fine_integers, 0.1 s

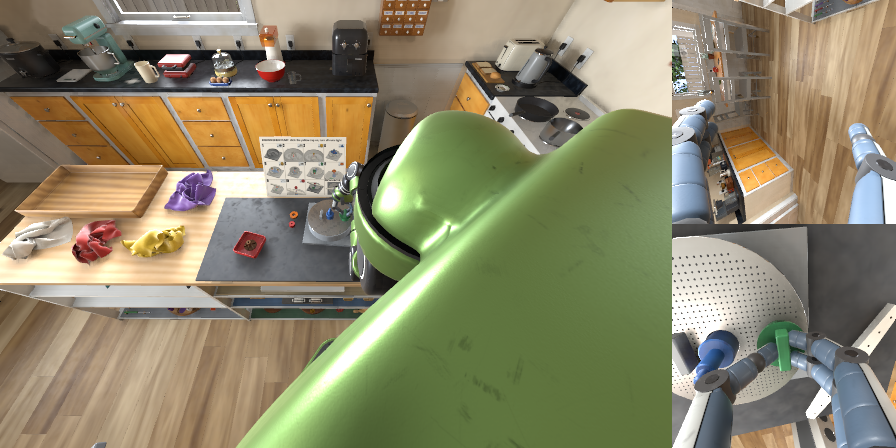R 403 -579 113, -11 -5 -99, -84 -53 12, 7, tips 0 -13 144, 12 11 146, -12 11 146. L 408 407 267, 71 41 -57, -49 -28 -82, 126, tips 0 75 145, 12 -74 147, -12 -74 147. Base. Head -54 56. Camera 74 -59 922, 33 -45 -83, -81 -59 0
40334,-57918,11344,26674,-14688,-1043,651,0,-1252,14435,1152,1110,14637,-1151,1109,14648,40803,40748,26670,-19380,11195,-5846,12610,0,7518,14543,1151,-7407,14654,-1151,-7407,14654,0,0,0,-9383,9738

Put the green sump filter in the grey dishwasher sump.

40375,-57917,9791,26678,-14693,-990,0,0,192,13755,1151,-94,14137,-1151,-44,14154,40825,40763,26648,-19390,11202,-5838,12610,0,7519,14542,1151,-7410,14652,-1152,-7410,14652,14,6,1,-9373,9737
